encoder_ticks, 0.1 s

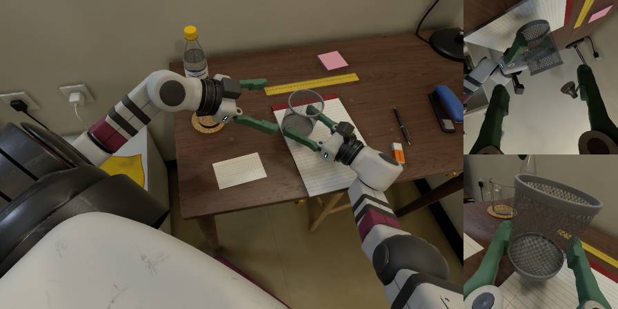R joints 43 -8 17 -82 62 -123, 525 119 86, 19 98 -12, 98 -19 -1, 78. L joints 0 40 111 -104 50 135, 447 186 176, 67 -61 -43, 71 69 13, 100. Torso joints 733. Camera 105 38 604, 41 28 -87, 57 -82 0
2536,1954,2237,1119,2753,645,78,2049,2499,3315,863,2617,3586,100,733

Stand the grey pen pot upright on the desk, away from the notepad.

2536,1954,2238,1118,2753,646,60,2058,2496,3314,844,2626,3662,100,733
